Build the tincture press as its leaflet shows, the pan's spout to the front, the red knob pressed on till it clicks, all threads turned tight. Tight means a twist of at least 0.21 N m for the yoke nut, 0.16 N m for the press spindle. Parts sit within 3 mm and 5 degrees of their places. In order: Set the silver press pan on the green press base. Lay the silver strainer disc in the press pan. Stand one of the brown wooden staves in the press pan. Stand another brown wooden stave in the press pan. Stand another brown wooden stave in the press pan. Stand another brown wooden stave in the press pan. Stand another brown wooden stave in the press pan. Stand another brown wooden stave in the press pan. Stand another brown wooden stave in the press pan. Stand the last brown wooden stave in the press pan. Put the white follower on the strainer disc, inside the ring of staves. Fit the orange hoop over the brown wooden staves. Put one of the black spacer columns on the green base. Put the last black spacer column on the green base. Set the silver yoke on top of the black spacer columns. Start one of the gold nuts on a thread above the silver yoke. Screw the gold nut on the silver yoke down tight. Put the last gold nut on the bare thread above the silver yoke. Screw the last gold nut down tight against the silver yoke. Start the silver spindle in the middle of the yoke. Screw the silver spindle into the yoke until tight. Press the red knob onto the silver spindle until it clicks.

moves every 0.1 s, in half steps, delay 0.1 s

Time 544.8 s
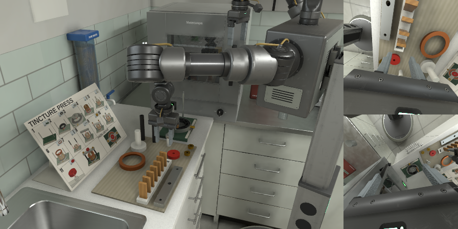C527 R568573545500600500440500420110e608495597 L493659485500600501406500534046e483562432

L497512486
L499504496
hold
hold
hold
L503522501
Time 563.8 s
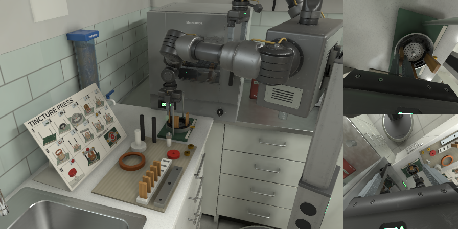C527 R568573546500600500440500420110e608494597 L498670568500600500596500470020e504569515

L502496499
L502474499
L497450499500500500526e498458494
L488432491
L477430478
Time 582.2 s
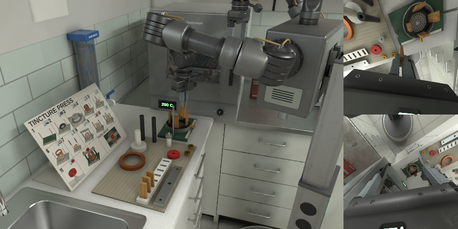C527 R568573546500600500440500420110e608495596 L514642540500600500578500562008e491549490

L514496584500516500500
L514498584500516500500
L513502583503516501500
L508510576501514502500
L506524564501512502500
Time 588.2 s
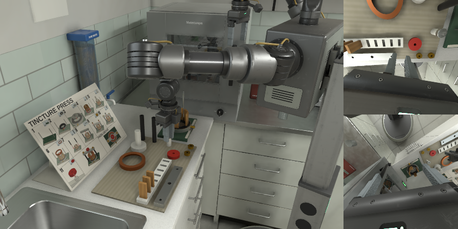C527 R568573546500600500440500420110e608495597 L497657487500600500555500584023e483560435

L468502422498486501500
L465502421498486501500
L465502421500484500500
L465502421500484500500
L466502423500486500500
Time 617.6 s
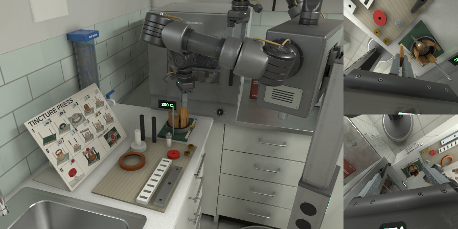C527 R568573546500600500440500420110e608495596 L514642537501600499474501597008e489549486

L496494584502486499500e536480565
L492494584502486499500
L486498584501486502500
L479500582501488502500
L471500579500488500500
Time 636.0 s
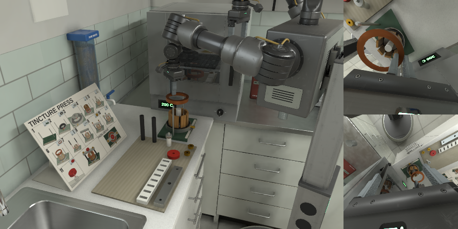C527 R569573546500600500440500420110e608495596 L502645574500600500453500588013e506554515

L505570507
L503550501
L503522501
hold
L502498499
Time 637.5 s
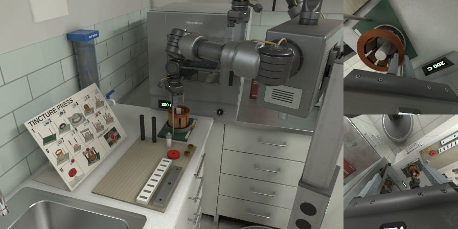C527 R568573546500600500440500420110e608495597 L503663576500600500453500588013e509569520

hold
L502498499
hold
hold
L500500500500500500515
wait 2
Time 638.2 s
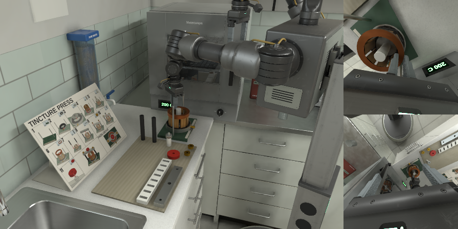C527 R568573546500600500440500420110e608495597 L503664576500600500453500588019e509569520

hold
L502488499500500500512
L500466500
L497444497
L492434490e491444486
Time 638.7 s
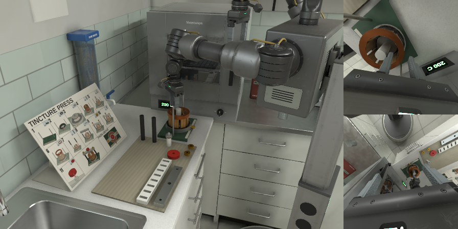C527 R568573546500600500440500420110e608495597 L503661576500600500453500588040e508567519

L481440477e484452478
L465456462e473464465
L449474448499502498500
L443486442
L440488441500502500500
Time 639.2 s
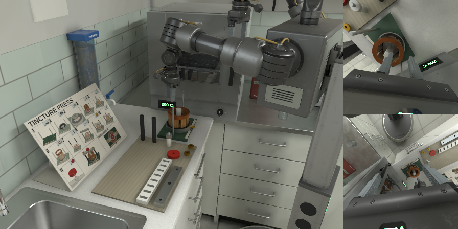C527 R569573546500600500440500420110e608495597 L497649569500600500454500589040e503557512

L443490442
L445490443500502500500
L445488441
L445490441498502501500
L443494442498502501500
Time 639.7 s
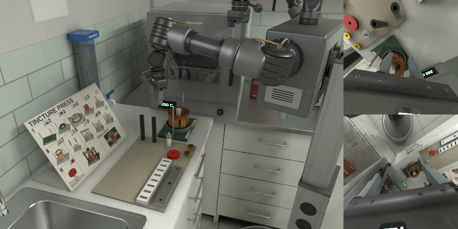C527 R568573546500600500440500420110e608495597 L483646555500600501455500589040e494555498

L443496442500502500500e480490456
L443498442500502500500e481490454
L451508446500502500500e484498461
L461526457500502500500
L473536473
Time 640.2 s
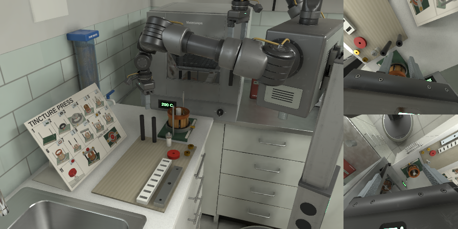C527 R568573546500600500440500420110e608495597 L469646541500600500457500590040e489553487

L487540488
L495530498
hold
L502504499
hold
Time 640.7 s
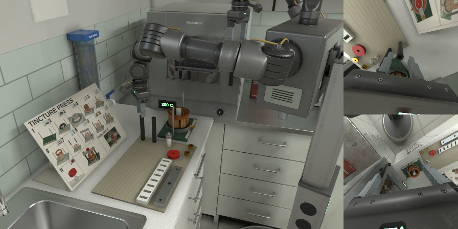C527 R568573546500600500440500420110e608495597 L465653537500600500457500590040e487558485

hold
L502514499
L504532499
L504546499
L500546500
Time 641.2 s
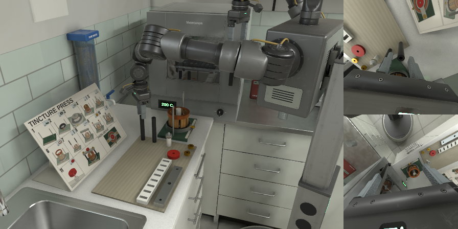C527 R568573546500600500440500420110e608495597 L466656537500600500457500590040e487560486

L500538500
L500528500
L500516500
hold
hold
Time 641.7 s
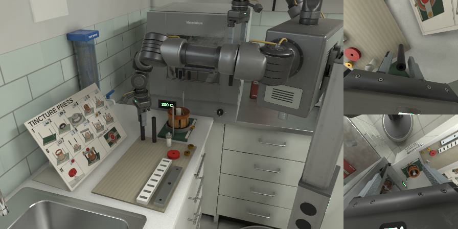C527 R568573546500600500440500420110e608495597 L466665537500600500457500590040e487566487

L500500500500500500460
hold
hold
hold
hold
hold
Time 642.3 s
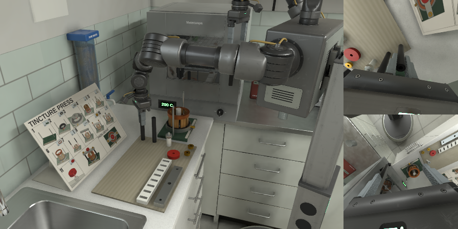C527 R568573546500600500440500420110e608495597 L466665537500600500457500590019e487566487

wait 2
L502476499
L502452499
L506426506
L516418515
L536422536
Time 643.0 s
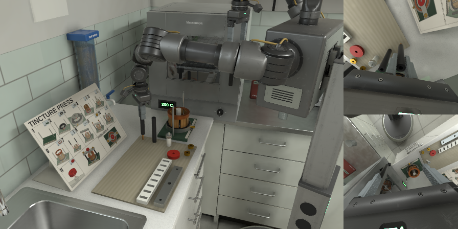C527 R568573546500600500440500420110e608495597 L467655538500600500457500590019e487561485

L556432554500498500500e521452535
L567440567
L571440572
L571442572
L572444570500498500500
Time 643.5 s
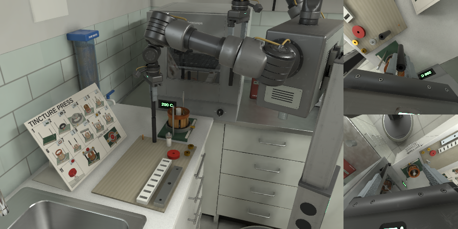C527 R568573546500600500440500420110e608495596 L482637554500600500457500590019e494548496

L570442570e548458561
L572442570500498500500e557450564
L571442572500498500500
L573442573
L573444573500498500500e572464563
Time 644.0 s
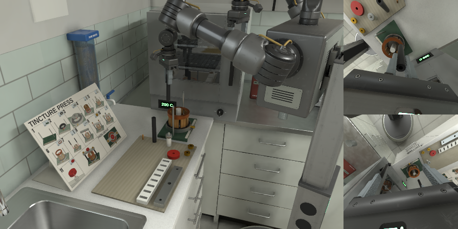C527 R568573546500600500440500420110e608495596 L500623571500600500455500589019e507538511

L572450570499498498500e578466563
L564470564500498500500e572482559
L554494555
L537516538
L520526520
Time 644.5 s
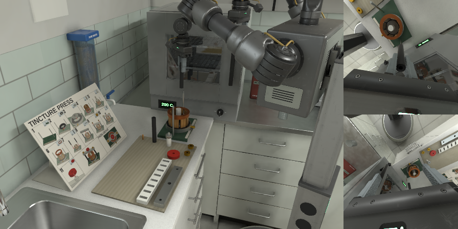C527 R569573546500600500440500420110e608495597 L514617585500600500454500589019e521535523

L505518507
hold
L499500498500498500500
hold
hold
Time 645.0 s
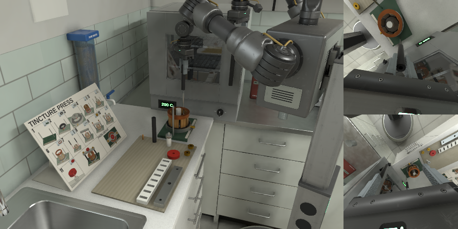C527 R568573546500600500440500420110e608495597 L515620586500600500453500588019e523537525

L503508501
L504518499
L504522499
L499518498
L499512498
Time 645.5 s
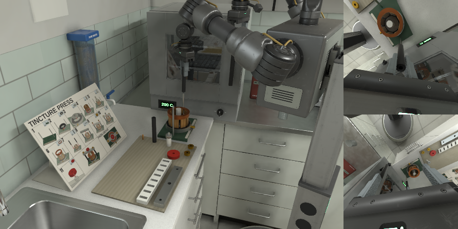C527 R568573546500600500440500420110e608495597 L516624587500600500453500588019e523540526

hold
L502500499
hold
hold
L502520499
L502544499
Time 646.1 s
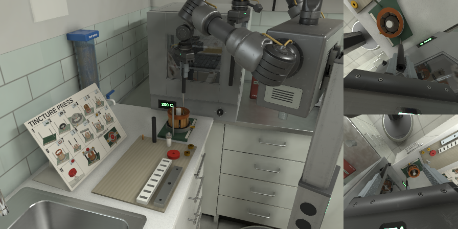C527 R568573546500600500440500420110e608495597 L516625587500600500453500588019e522540526

L500572500
L500588500
L500596500
L502598499
L502590499
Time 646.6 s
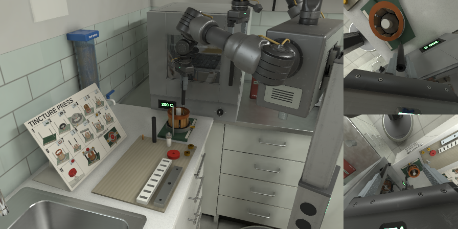C527 R568573546500600500440500420110e608495597 L516644587500600500453500588019e520551528

L502580499
L502562499
L502546499
L502534499
L502526499
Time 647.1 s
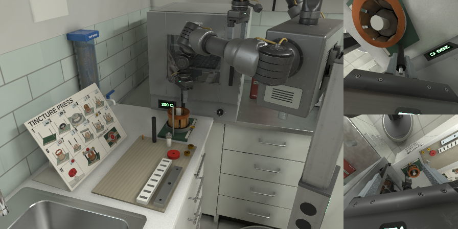C527 R568573546500600500440500420110e608495597 L516660587500600500453500588019e521565530

L502516499
L502506499500500500517
hold
hold
hold
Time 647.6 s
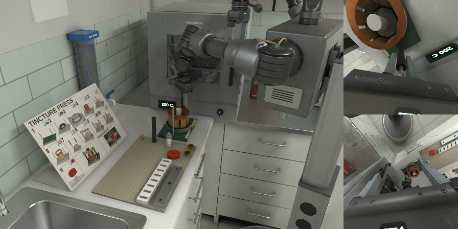C527 R568573546500600500440500420110e608495597 L516663586500600500453500588032e521567530

hold
hold
L500476500
L500450500
L500428500
L502420499500500500504
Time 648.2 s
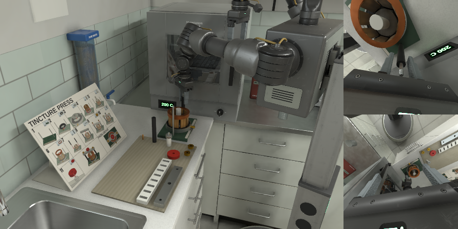C527 R568573546500600500440500420110e608495597 L516657587500600500453500588036e520562529

L499416498
L498418494
L489432481
L477448466500502500500
L465470449
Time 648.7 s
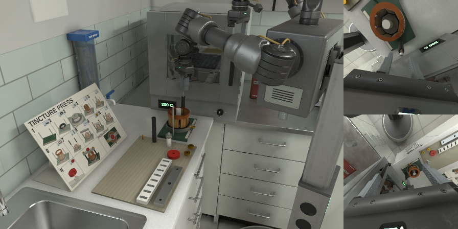C527 R568573546500600500440500420110e608495597 L515638584500600500453500588040e516549524

L458486437e447472443
L453498428499502498500
L453500428
L453500430
L456500431500502500500
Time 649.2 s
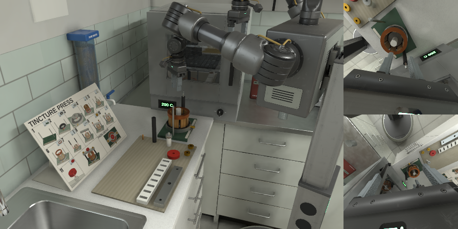C527 R568573546500600500440500420110e608495597 L505636570500600500454500589040e506545512

L456500431
L453500430
L453500428498502501500
L453504430
L456512431500502500500e472498440
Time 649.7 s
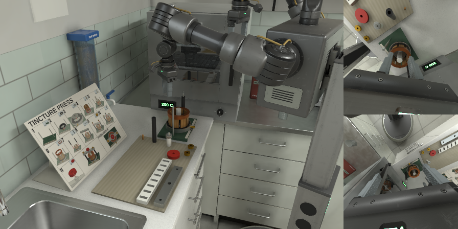C527 R568573546500600500440500420110e608495597 L494636553500600500456500590040e495543496

L457522435
L458532437500502500500
L462542442
L469552450
L476558462
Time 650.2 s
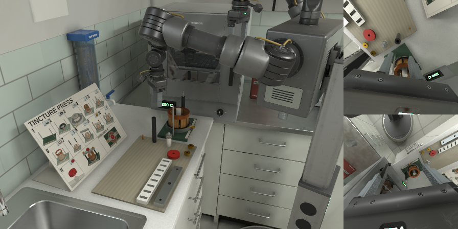C527 R568573546500600500440500420110e608495597 L483642537500600500457500590040e488546481

L486552479
L495542493
L500522500
hold
hold
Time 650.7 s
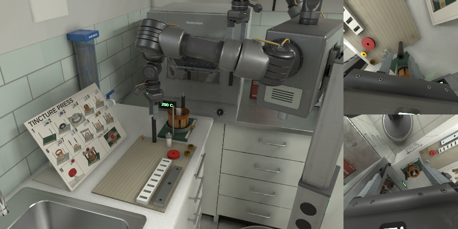C527 R568573546500600500440500420110e608495597 L480653532500600500457500590040e486553479

hold
hold
L500516500
L501534502
L503546501
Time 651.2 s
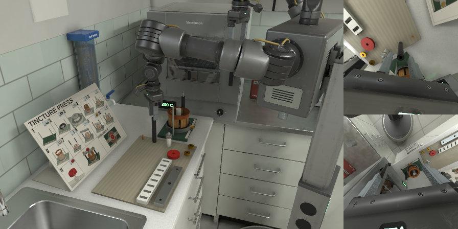C527 R568573546500600500440500420110e608495597 L480656532500600500457500590040e486556479

L501546502e500528511
L500540500500502500500e502518512
L502530499e500516506
L502516499
hold
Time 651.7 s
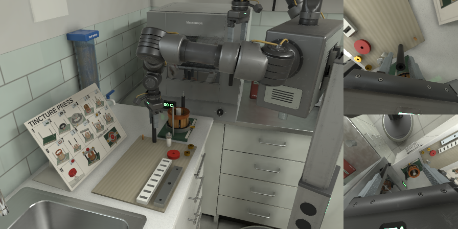C527 R568573546500600500440500420110e608495596 L480665532500600500458500591040e486560481

hold
hold
L500498500500500500460
hold
hold
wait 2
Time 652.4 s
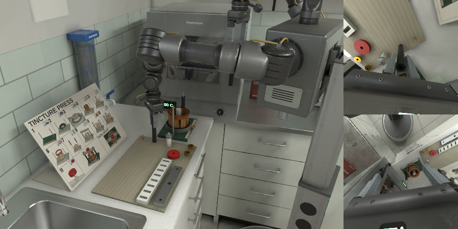C527 R568573546500600500440500420110e607494597 L480665532500600500458500591020e486561481

hold
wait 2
L500480500
L502456499
L508426504
L515410507500498500500
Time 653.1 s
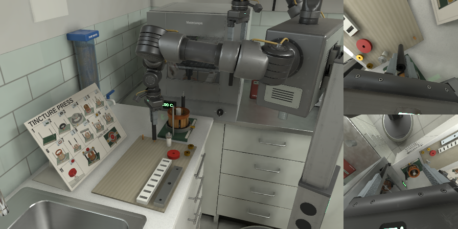C527 R568573546500600500440500420110e607494597 L480660532500600500458500591019e486558480

L529402515e513432500
L537402519e517432505
L542402523498498501500e520434508
L542402523500496500500e522434507
L544406522
